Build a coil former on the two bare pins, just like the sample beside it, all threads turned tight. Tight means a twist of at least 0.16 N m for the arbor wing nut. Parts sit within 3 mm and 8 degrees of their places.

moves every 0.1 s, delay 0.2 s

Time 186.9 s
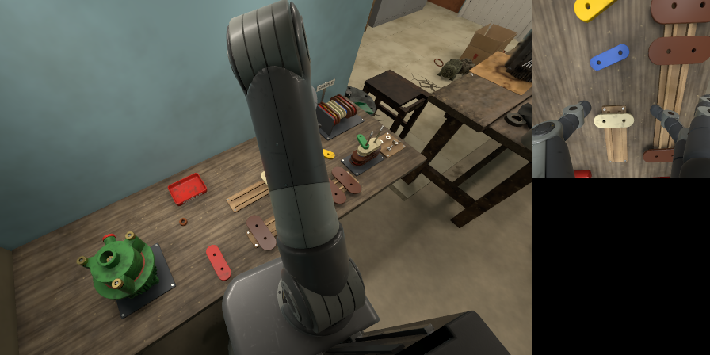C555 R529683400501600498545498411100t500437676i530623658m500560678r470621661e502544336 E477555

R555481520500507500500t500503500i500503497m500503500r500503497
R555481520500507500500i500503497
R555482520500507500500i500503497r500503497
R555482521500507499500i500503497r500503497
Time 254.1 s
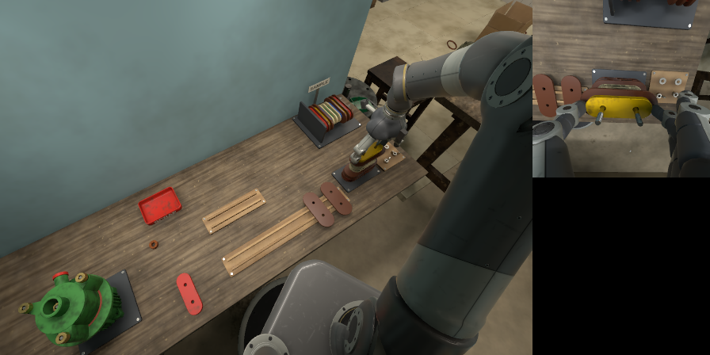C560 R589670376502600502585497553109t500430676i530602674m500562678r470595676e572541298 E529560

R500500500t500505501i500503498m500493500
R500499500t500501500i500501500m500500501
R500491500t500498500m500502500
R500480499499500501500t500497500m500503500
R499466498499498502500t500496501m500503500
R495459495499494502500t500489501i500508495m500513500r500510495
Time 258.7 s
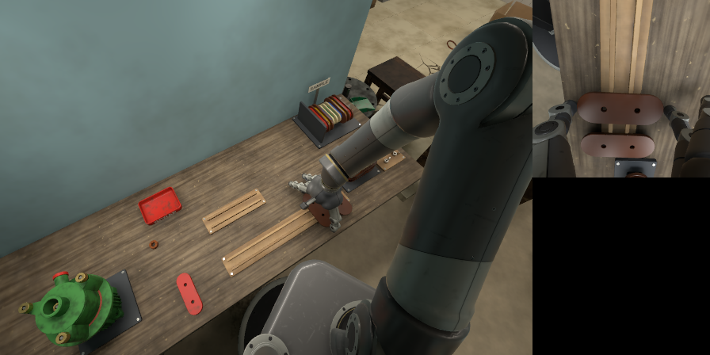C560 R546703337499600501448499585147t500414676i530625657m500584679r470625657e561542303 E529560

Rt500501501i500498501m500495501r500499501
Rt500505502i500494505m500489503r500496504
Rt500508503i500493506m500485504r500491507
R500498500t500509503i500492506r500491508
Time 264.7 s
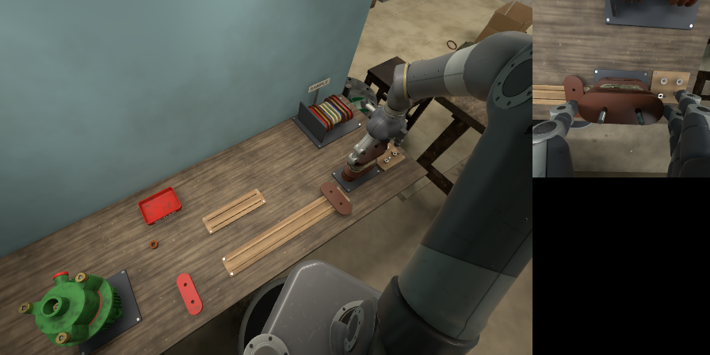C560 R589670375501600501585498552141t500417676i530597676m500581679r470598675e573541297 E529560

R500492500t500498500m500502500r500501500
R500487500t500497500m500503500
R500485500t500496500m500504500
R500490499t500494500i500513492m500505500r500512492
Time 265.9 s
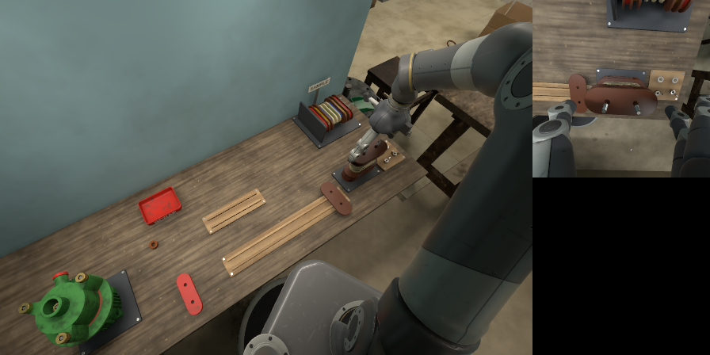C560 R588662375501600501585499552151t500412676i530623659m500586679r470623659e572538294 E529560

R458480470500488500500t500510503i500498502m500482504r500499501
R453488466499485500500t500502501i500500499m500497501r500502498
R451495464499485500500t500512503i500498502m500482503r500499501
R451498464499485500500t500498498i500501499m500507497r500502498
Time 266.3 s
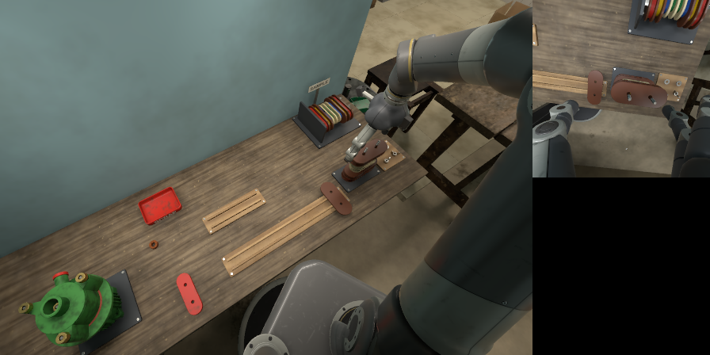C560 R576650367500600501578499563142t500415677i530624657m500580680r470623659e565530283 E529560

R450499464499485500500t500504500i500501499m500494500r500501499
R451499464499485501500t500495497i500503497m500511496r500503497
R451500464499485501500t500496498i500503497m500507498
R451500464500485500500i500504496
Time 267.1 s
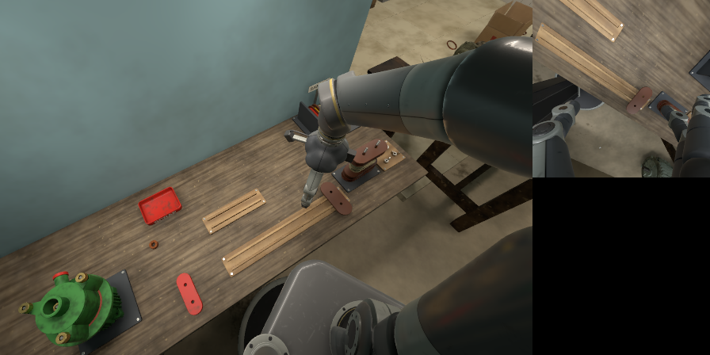C560 R532649335501600502541498591140t500417676i530622660m500581678r470622659e548520257 E529560

R450503464499485501500
R451507465499486501500
R452512466499486501500
R453518466499486501500
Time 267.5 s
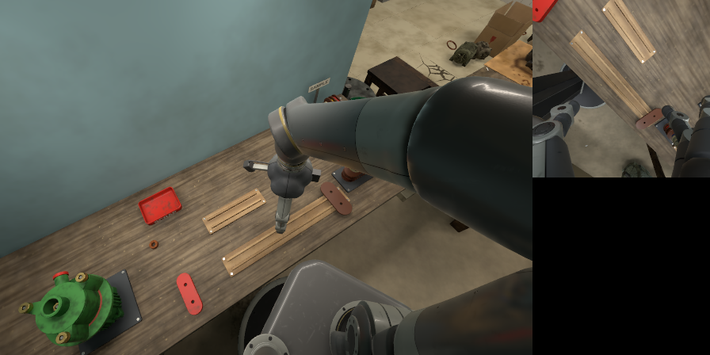C560 R510649319501600501518499598142t500416676i530625656m500581678r470622659e543519249 E529560

R454524468500486501500
R456528469500487501500
R457531470499487501500
R457532470499487501500
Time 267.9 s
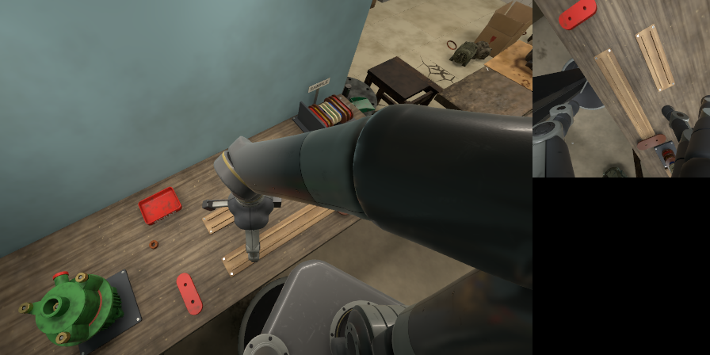C560 R489657305501600501496499600142t500416676i530625657m500581678r470622659e540520255 E529560

R456532470500487501500e470518542
R457532469500488501500
R458532469500488502500
R458532470500488502500
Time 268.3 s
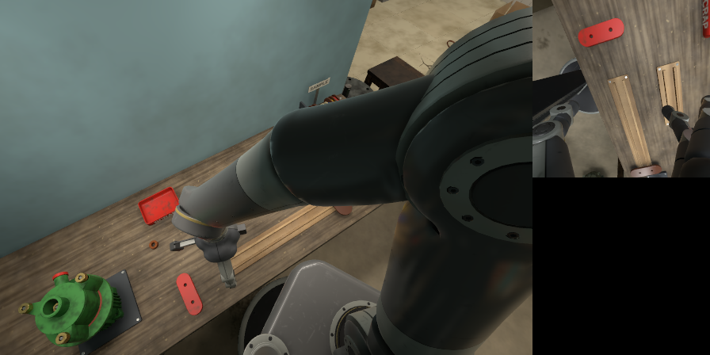C560 R470671291501600501476499597142t500416676i530625657m500581678r470622659e530526274 E529560

R461529473500488501500
R465526476500489501500
R472522480500492501500
R478517484501494501500
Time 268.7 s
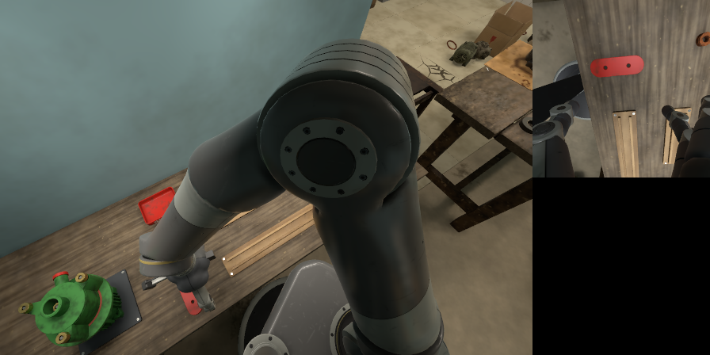C560 R451685278500600501458500591142t500416676i530625657m500581678r470622659e510536283 E529560

R484512489501495501500
R490508493500497501500
R495503497
hold
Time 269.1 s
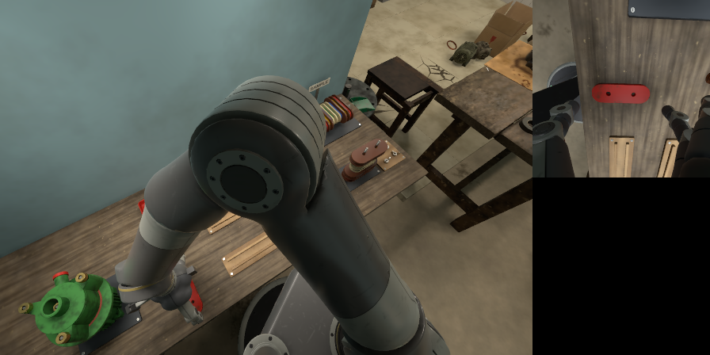C560 R441693271500600501449499586142t500416676i530625657m500581678r470622659e497544284 E529560

R500500500
hold
hold
hold
R501508500
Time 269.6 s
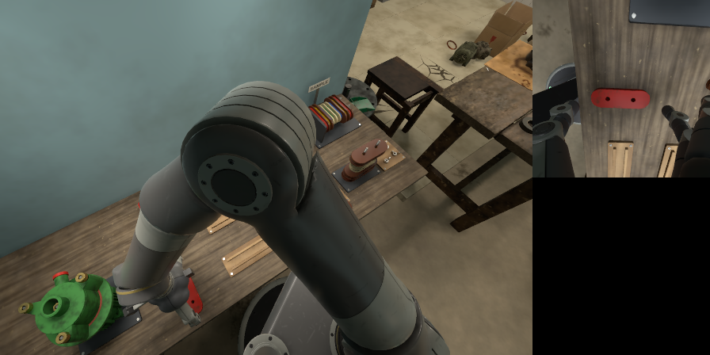C560 R439694270499600501448499585142t500416676i530625657m500581678r470622659e496545284 E529560

R501517501
R500520501
R500518500
R501516500500499500500
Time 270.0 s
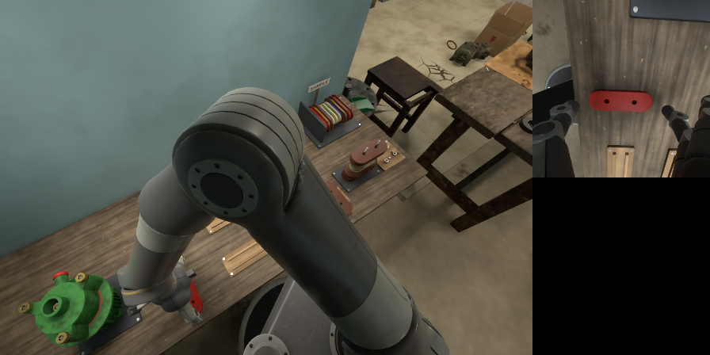C560 R440698270499600501448499585142t500416676i530625657m500581678r470622659e494547284 E529560

R500512500
R500506501
hold
hold
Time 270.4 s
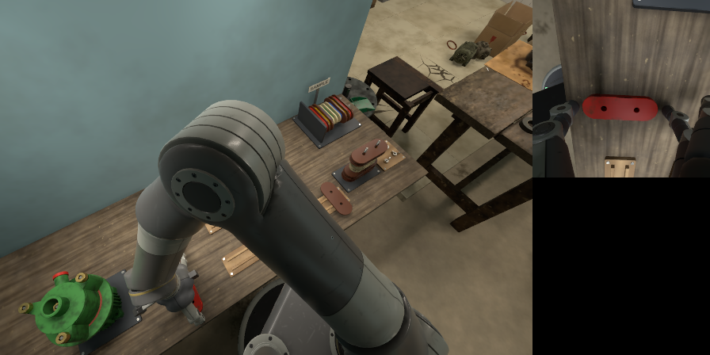C560 R440705270500600500447499585142t500416676i530625657m500581678r470622659e489551285 E529560

Rt500505500m500495500r500503497
Rt500506500
Rm500494500
Rm500494500r500503497
Rt500504500m500494500
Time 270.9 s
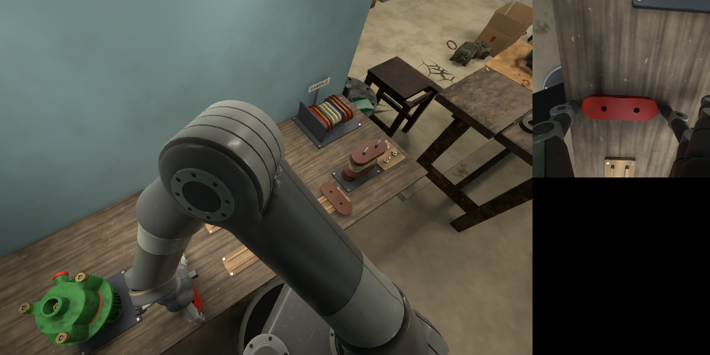C560 R439705270500600500447499585136t500419675i530625657m500578678r470621660e489551285 E529560

Rm500494501
Rt500504501m500493501
Rt500504501
Rt500500501m500499501
Rt500503501i500498501m500494501r500503497
Rt500507502i500495505m500489502r500500499
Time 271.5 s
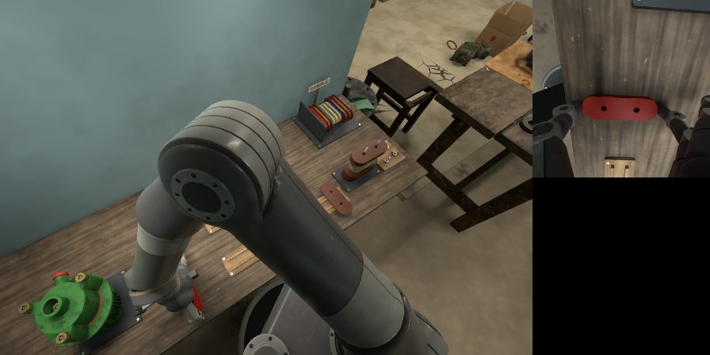C560 R439705270499600501447499585128t500422675i530625657m500573678r470621661e489551285 E529560

Rt500510502i500493506m500485502r500496503
R501500500i500492506r500494505
R501491500t500510501i500492506m500485501r500494504
R503481501500501500500i500492506r500496503e515489503
R512470508500504500500i500492505r500497502
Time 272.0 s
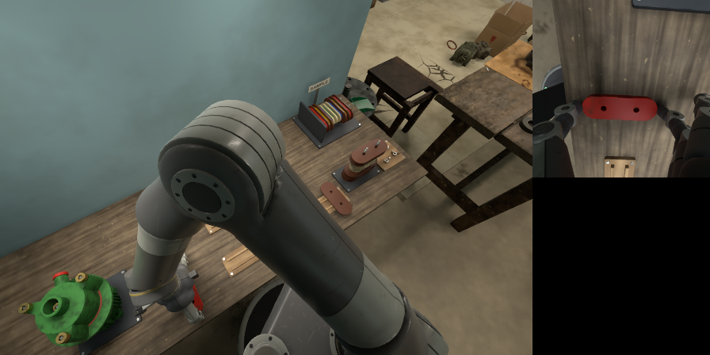C560 R440704270499600501447499585125t500423676i530617663m500571678r470613667e489551285 E529560

R524465516500507500500i500492505r500495503
R534464523500510500500i500492505r500497502
R541466527499512499500i500492505r500497502
R544467528499513499500i500492505r500497502
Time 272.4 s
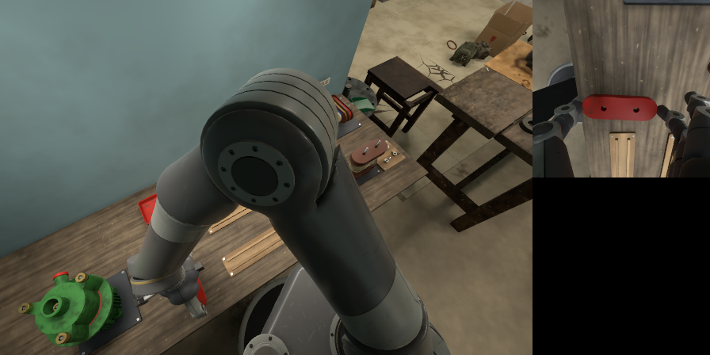C560 R447691275499600501454498589125t500423676i530608669m500571678r470608670e501542285 E529560

R544468528500513500500i500492504r500498501
R543468528500513499500e545476472
R543468528500513499500e538478465
R542468528500513499500t500509502i500497501r500498501e533481459
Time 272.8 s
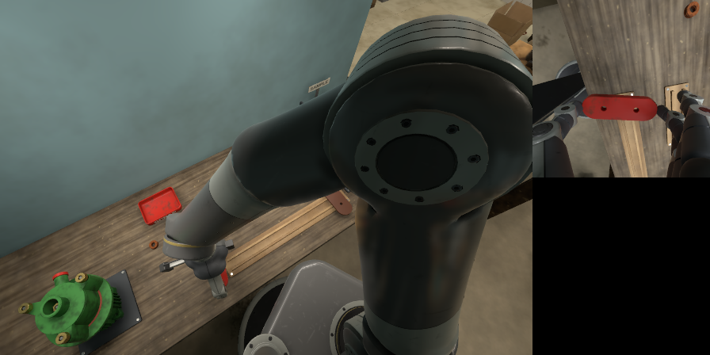C560 R464678285499600501470498595125t500423676i530600674m500571678r470605672e523529279 E529560

R543467528499513499500
R544468529499513499500r500497502
R545470530500513499500
R547474531500513499500
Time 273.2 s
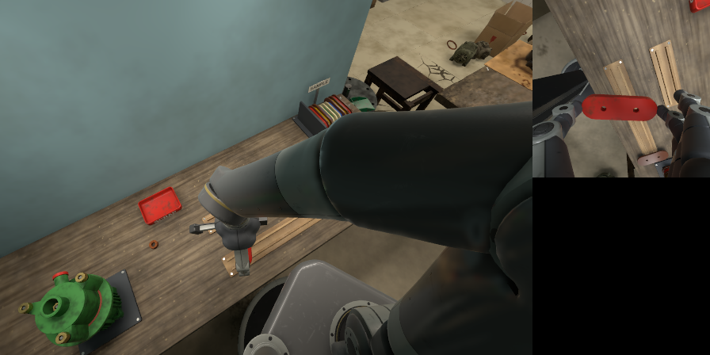C560 R483663298499600501490499599125t500423676i530595676m500571678r470604672e538521260 E529560

R548479532500514499500
R550486533500515499500r500501499
R551492534500515499500
R552497535500515499500
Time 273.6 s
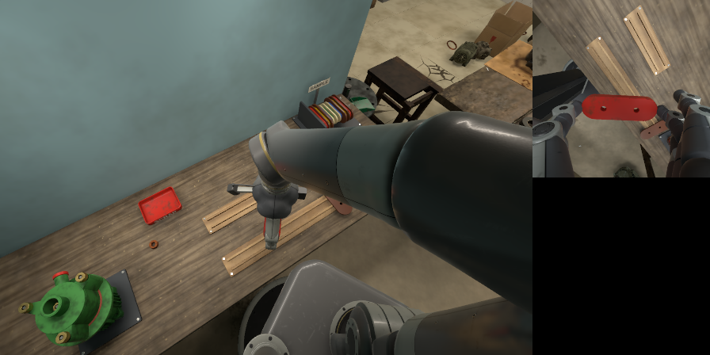C560 R507651313499600501513499599125t500423676i530594676m500571678r470602674e541518245 E529560

R553500535500516499500r500498501
R552502535501516499500
R552503534501515499500
R552503534500515499500
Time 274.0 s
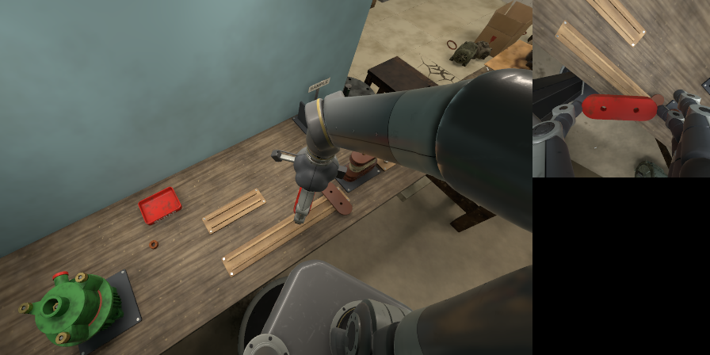C560 R530650327499600500537500593125t500423676i530594676m500571678r470602673e545519250 E529560

R553504535500515499500
R553505535501515499500
R552504534501515499500
R552504534501516499500
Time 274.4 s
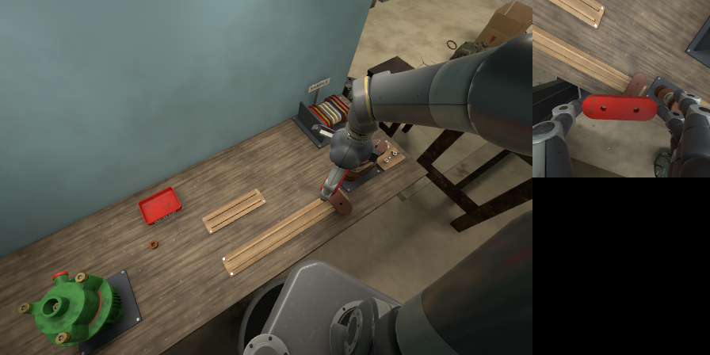C560 R553652342500600500557500582125t500423676i530594676m500571678r470601674e552521262 E529560

R551505534501515499500
R548505532500514499500
R543504528500513499500
R535503523501510499500
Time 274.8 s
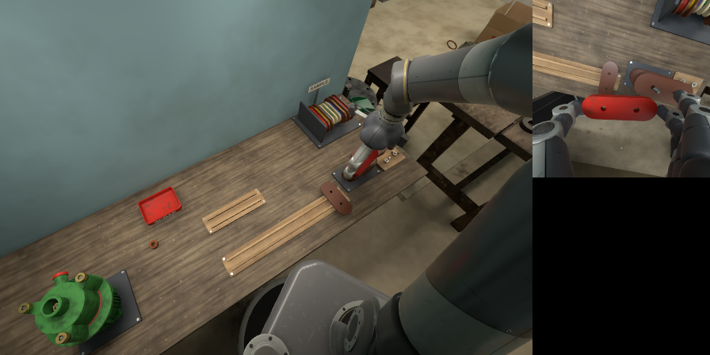C560 R573653355500600501573500568125t500423676i530594676m500571678r470601674e562526275 E529560

R528502519501508499500
R521501513501506499500
R513501509501504499500
R506500505
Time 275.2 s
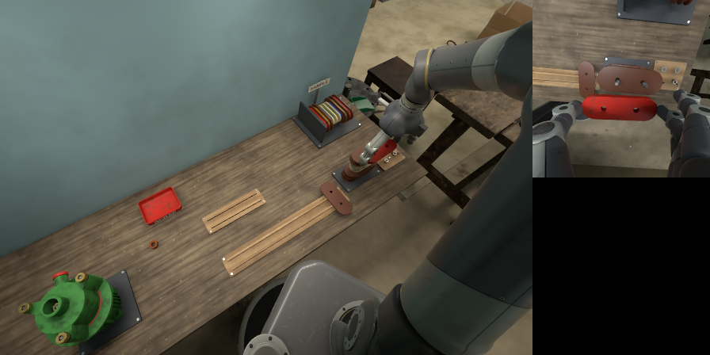C560 R591655366500600500584500554125t500423676i530594676m500571678r470601674e569532285 E529560

R502500501
hold
hold
hold
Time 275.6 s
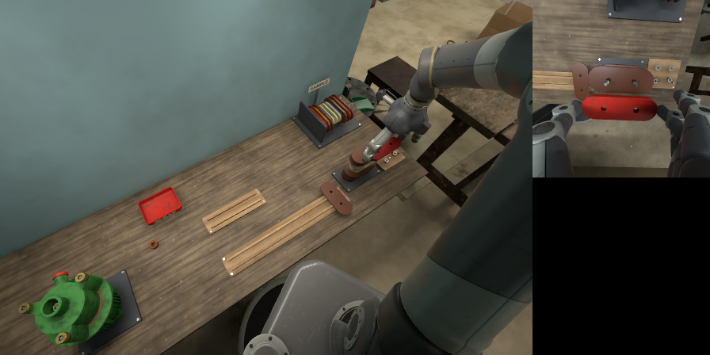C560 R594655368501600501585499552125t500423676i530594676m500571678r470601674e570533287 E529560

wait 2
R495500507
R491500514
R489501518
R490502516
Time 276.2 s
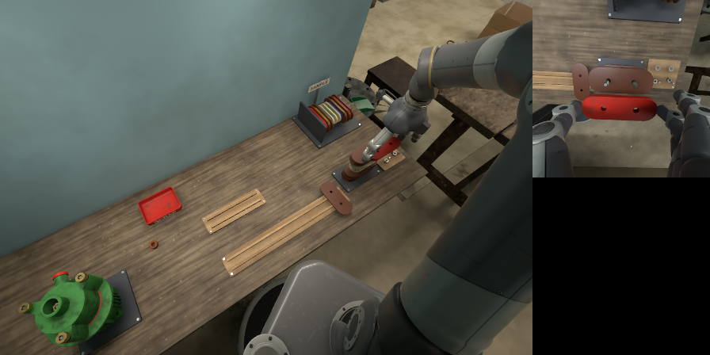C560 R593655369501600501585498552125t500423676i530594676m500571678r470601674e570534288 E529560

R494505510
R498507504
R500507501
R500506500
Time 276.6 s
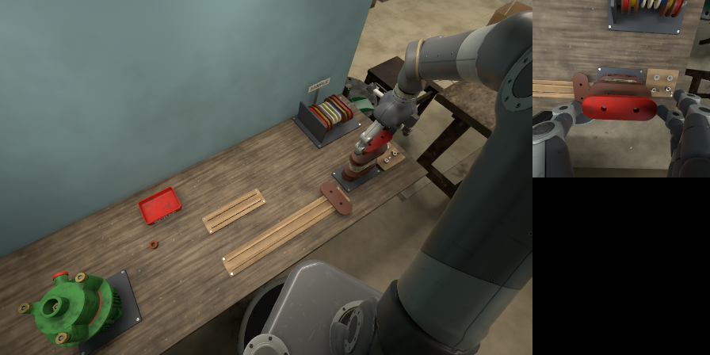C560 R589656375501600501585499552125t500423676i530594676m500571678r470601674e569536292 E529560

hold
hold
hold
hold
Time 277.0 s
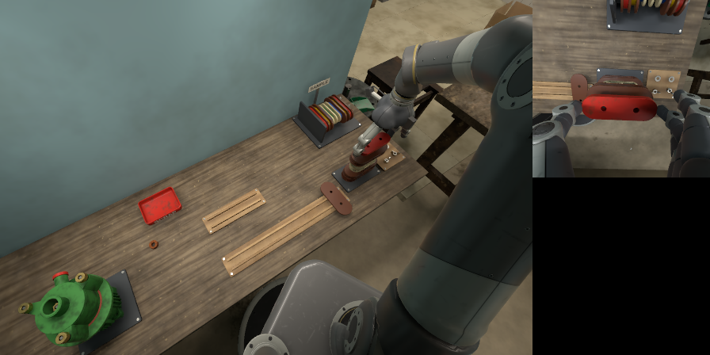C560 R589659376501600501585498552125t500423676i530594676m500571678r470601674e570537294 E529560

hold
R500508500
R500516500
R500517500
R500512500
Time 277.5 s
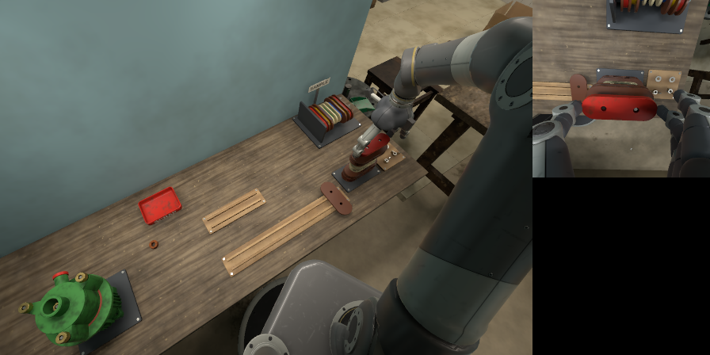C560 R589661376501600501585498552125t500423676i530594676m500571678r470601674e570538294 E529560

R500505500
hold
R500500500
hold
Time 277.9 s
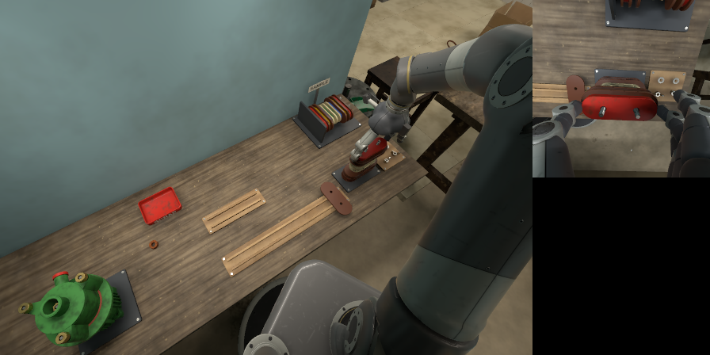C560 R589666376501600501585498552125t500423676i530594676m500571678r470601674e571540296 E529560

Rt500507501m500489501r500499500
R500500500t500502501m500496501
R500499500t500499500m500501500r500501500
R500492500t500498500m500502500r500501500
R499481499500499501500t500497500m500503500
R497471496499495501500t500496501m500504500
R494467492499488501500t500491501i500514493m500516500r500511493
R488475486500478500500t500490501i500520489m500515500r500513492
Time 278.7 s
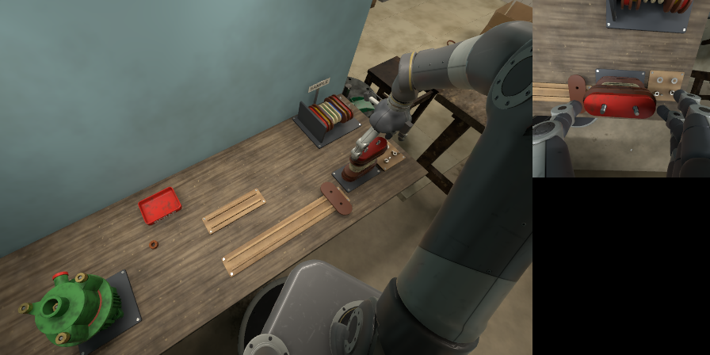C560 R589663376501600501585499553129t500421676i530594676m500573678r470601674e570538294 E529560

R483486481500470500500t500492500i500522486r500513491
R481491479499467500500i500516489r500511492
R482493479499467500500i500512491
R482498478500467500500i500508494r500508494
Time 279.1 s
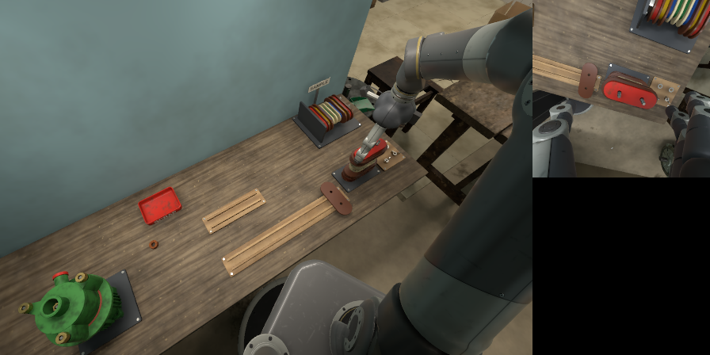C560 R583651370500600501564499577152t500409676i530612667m500589678r470613667e568532286 E529560

R482506478500467500500
R482525480499468500500r500505496
R483543481499470500500r500505496
R485552483500473501500r500505496
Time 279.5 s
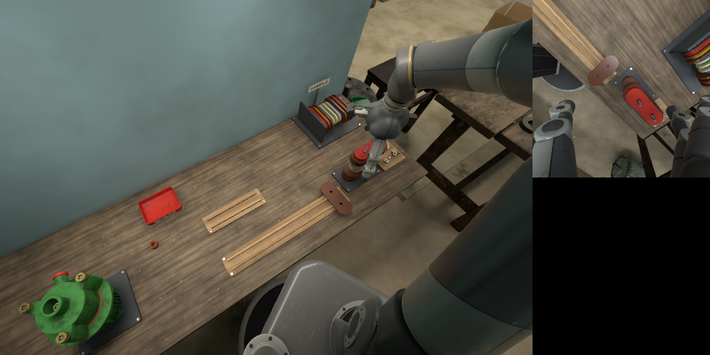C560 R576650362500600501523498597152t500408676i530624658m500589678r470619662e565527278 E529560

R487552485500477501500r500503497
R488548486500480500500e514515522
R489543488501482500500e512515521
R491535490501485500500
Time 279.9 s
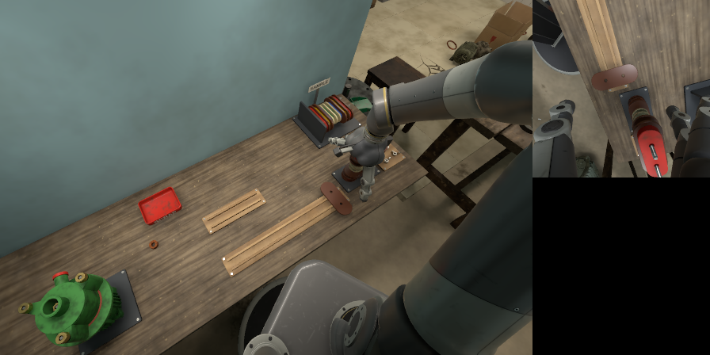C560 R568672353500600501474499597152t500408676i530624657m500589678r470623658e569531284 E529560

R493527492500489500500
R495519494500492500500
R497513496501495500500
R499506498501497500500
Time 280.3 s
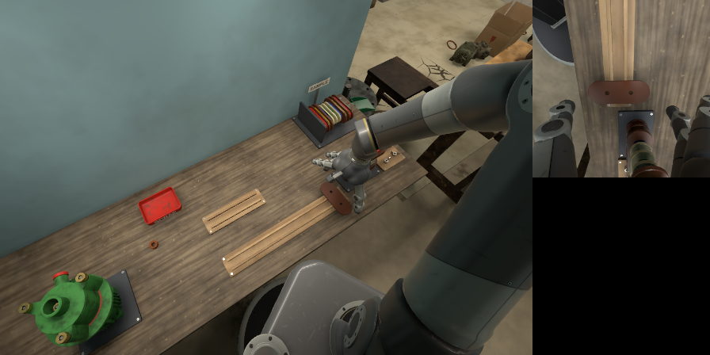C560 R564688349499600501452499588152t500408676i530624657m500589678r470624657e573538293 E529560

R500501499500499500500
hold
hold
hold
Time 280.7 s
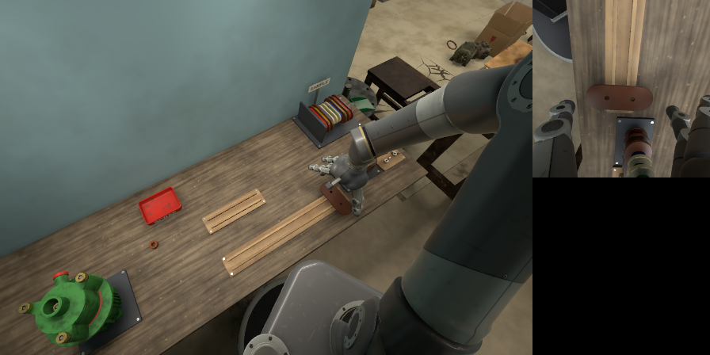C560 R563692347499600501448499585152t500408676i530624657m500589678r470625657e573539295 E529560

R500509500
R500517500
R501521500
R500519500
R500516499
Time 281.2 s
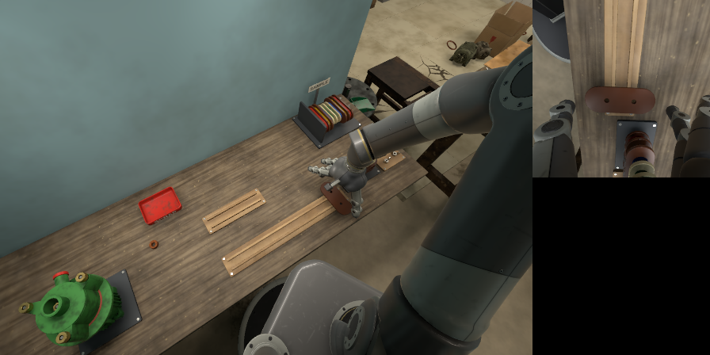C560 R563694348499600501448499585152t500408676i530624657m500589678r470625657e574541298 E529560

R500512499
R500506500
hold
hold
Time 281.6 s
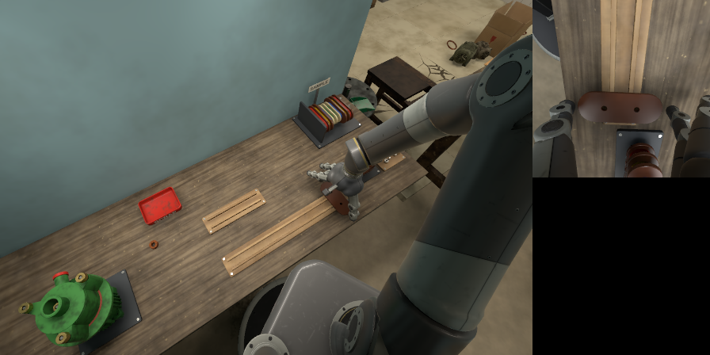C560 R563703347499600501448499585152t500408676i530624657m500589678r470625657e574546303 E529560

Rt500503499m500496500
Rt500504499m500495500
Rm500495500
Rt500504500m500496500
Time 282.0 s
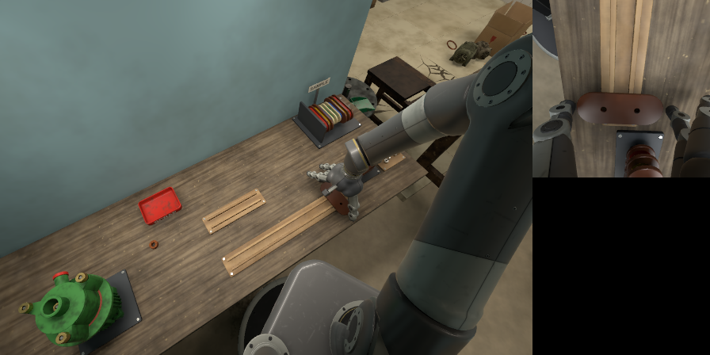C560 R563703347499600501448499585152t500410676i530624657m500587678r470625657e573546303 E529560

Rt500504500m500495500
Rt500504500
Rt500500501m500501500
Rt500502501m500495502r500498501
Rt500506502i500496503m500488503r500493506
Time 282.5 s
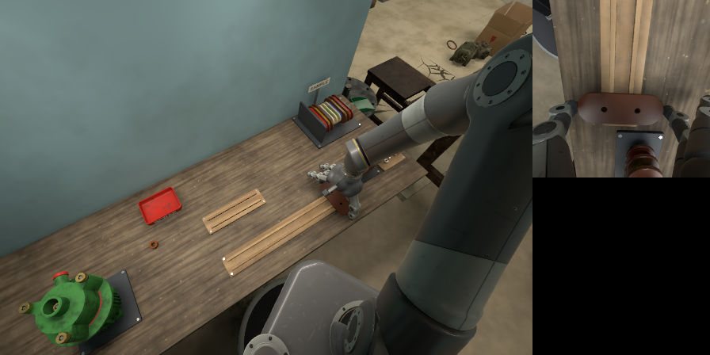C560 R563703347499600501448499585143t500415676i530624657m500582678r470625657e573546303 E529560

Rt500509503i500491507m500484504r500493506
R500498500i500492507m500486503r500492506
R500490500t500510502i500492506m500486502r500492506
R501480500i500492506r500492506
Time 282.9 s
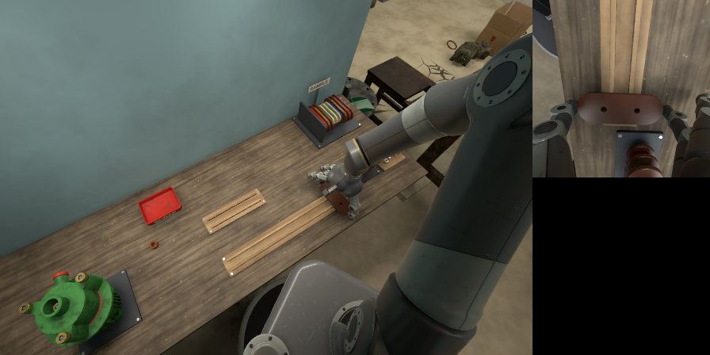C560 R563703347499600501448499585141t500415676i530619662m500580679r470619662e573546303 E529560

R502466500500501500500t500510502i500492506r500492505
R502454501500503500500i500492505m500486503r500492505
R503446502500505500500i500493504r500492505
R504442502499506500500i500497502r500492505
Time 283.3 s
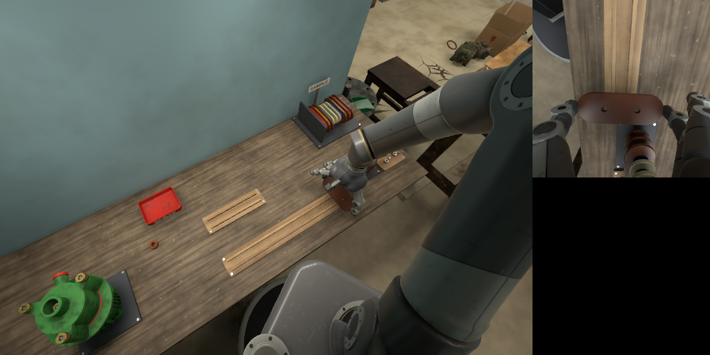C560 R564692347500600501449498586141t500416676i530610669m500580678r470609669e573540296 E529560

R505440503499507501500i500495502m500485503r500492504
R506441505499510501500i500495503r500493503
R512446508499517500500i500497502r500495502
R517455512499525500500i500496502r500496502
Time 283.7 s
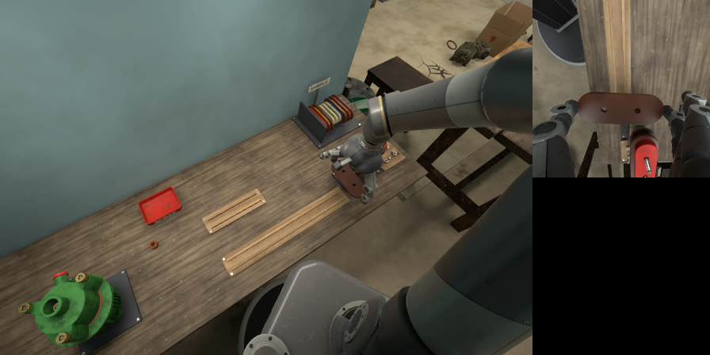C560 R566666349499600502458498591141t500416676i530603673m500580678r470599674e569529279 E529560

R521474515500531501500i500498501
R524491515500534500500i500499500
R525500515499535500500i500499500
R524502515500534500500
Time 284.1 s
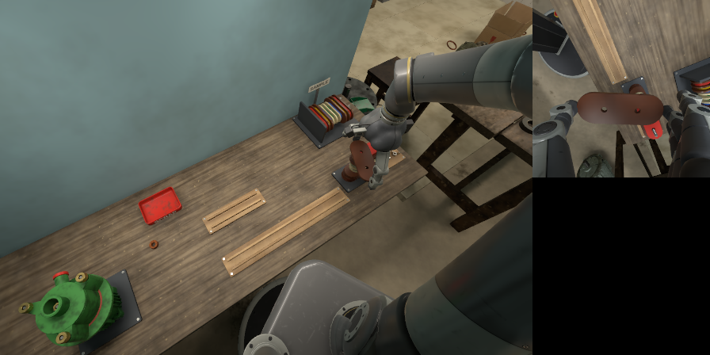C560 R572650353500600502491498600141t500416676i530599675m500580678r470595676e565525271 E529560

R523504515500534500500i500497501
R523506514500533500500
R522507514500531499500i500497501
R519507512501527499500
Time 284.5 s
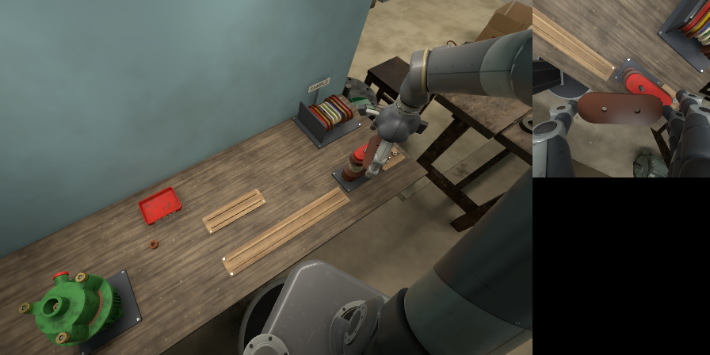C560 R584651360500600501549499587141t500416676i530597675m500580678r470594676e568528278 E529560

R515506509501522499500
R512504507500518500500
R509503505500513500500
R506502504501508499500
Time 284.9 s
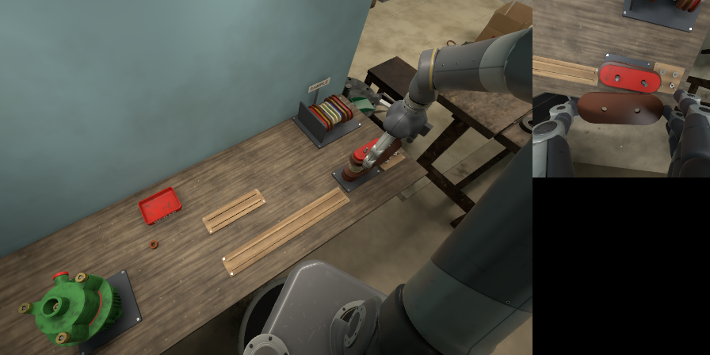C560 R592654365501600501577499564141t500416676i530595676m500580678r470594676e570531284 E529560

hold
R500500500500501500500
hold
hold
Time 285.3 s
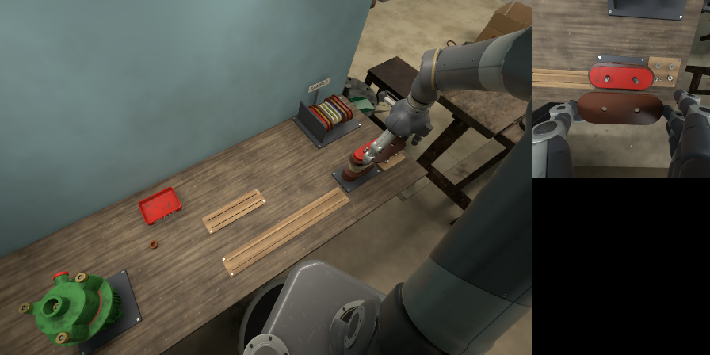C560 R594655366501600501585498552141t500416676i530595676m500580678r470594676e571533286 E529560

hold
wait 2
R495502508
R490504515
R488505519
